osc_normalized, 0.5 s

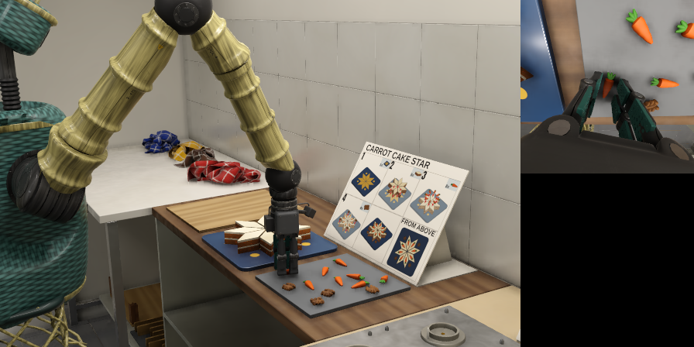R 576 -405 36, 0 0 -100, -35 -94 0, 28. Base. Camera -271 -1744 677, 49 84 -25, 86 -51 -4

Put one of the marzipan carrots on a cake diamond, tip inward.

[0.001, 0.000, -0.023, 0.000, 0.000, 0.000, 0.77, 0.000, 0.000, 0.000]
